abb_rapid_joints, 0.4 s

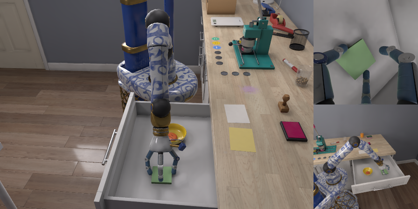R joints 43 42 3 102 -23 5 82, 516 -389 28, 39 -34 -86, -24 -94 26, 79, tips 0 -53 146, 36 21 147, -41 25 147. Torso joints 456. Camera 1035 -788 837, -64 48 -59, 62 78 -4
MoveAbsJ [42.8,41.7,3.2,102.5,-22.9,5.4,82.3], vmax, fine, tool0;
g_MoveTo 79.5;
Set_thumb [0.0,-53.0,146.2];
Set_index [36.4,21.2,146.6];
Set_middle [-40.9,25.4,147.1];
Set_torso [456.1];

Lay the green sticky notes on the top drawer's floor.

MoveAbsJ [42.2,41.5,2.6,102.4,-22.9,5.6,82.4], vmax, fine, tool0;
g_MoveTo 81.9;
Set_thumb [0.0,-55.0,146.2];
Set_index [37.4,22.2,146.6];
Set_middle [-42.0,25.4,147.1];
